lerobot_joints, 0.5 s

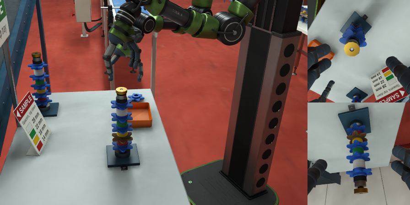R joints -14 3 98 -7 -51 -124, 593 -39 266, 25 51 -82, -89 45 1, 94, tips 0 -56 146, 12 55 147, -12 55 147. L joints -12 29 88 -17 -81 -155, 677 123 382, 0 0 -100, 96 26 0, 80, tips 0 49 146, 12 -48 147, -12 -48 147. Torso joints 809. Base. Camera 1108 1103 809, -44 -77 -46, -88 48 3
{"right_j1.pos": -14.3, "right_j2.pos": 3.4, "right_j3.pos": 98.1, "right_j4.pos": -6.6, "right_j5.pos": -51.0, "right_j6.pos": -124.0, "right_grip.pos": 74, "right_thumb_x.pos": 0.0, "right_thumb_y.pos": -55.8, "right_thumb_z.pos": 145.7, "right_index_x.pos": 11.5, "right_index_y.pos": 55.2, "right_index_z.pos": 146.6, "right_middle_x.pos": -11.5, "right_middle_y.pos": 55.2, "right_middle_z.pos": 146.6, "left_j1.pos": -12.4, "left_j2.pos": 29.4, "left_j3.pos": 88.0, "left_j4.pos": -17.5, "left_j5.pos": -81.2, "left_j6.pos": -155.3, "left_grip.pos": 63, "left_thumb_x.pos": 0.0, "left_thumb_y.pos": 49.0, "left_thumb_z.pos": 145.8, "left_index_x.pos": 11.5, "left_index_y.pos": -47.9, "left_index_z.pos": 146.7, "left_middle_x.pos": -11.5, "left_middle_y.pos": -47.9, "left_middle_z.pos": 146.7, "t1.pos": 808.9, "forward.pos": 0.0, "left.pos": 0.0, "turn_left.pos": 0.0}

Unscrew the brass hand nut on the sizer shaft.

{"right_j1.pos": -14.3, "right_j2.pos": 3.4, "right_j3.pos": 98.1, "right_j4.pos": -6.6, "right_j5.pos": -50.9, "right_j6.pos": -124.0, "right_grip.pos": 75, "right_thumb_x.pos": 0.0, "right_thumb_y.pos": -55.8, "right_thumb_z.pos": 145.7, "right_index_x.pos": 11.5, "right_index_y.pos": 55.5, "right_index_z.pos": 146.6, "right_middle_x.pos": -11.5, "right_middle_y.pos": 55.5, "right_middle_z.pos": 146.6, "left_j1.pos": -13.0, "left_j2.pos": 28.2, "left_j3.pos": 86.5, "left_j4.pos": -17.1, "left_j5.pos": -78.4, "left_j6.pos": -155.3, "left_grip.pos": 56, "left_thumb_x.pos": 0.0, "left_thumb_y.pos": 45.0, "left_thumb_z.pos": 145.8, "left_index_x.pos": 11.5, "left_index_y.pos": -43.0, "left_index_z.pos": 146.7, "left_middle_x.pos": -11.5, "left_middle_y.pos": -43.0, "left_middle_z.pos": 146.7, "t1.pos": 808.9, "forward.pos": 0.0, "left.pos": 0.0, "turn_left.pos": 0.0}
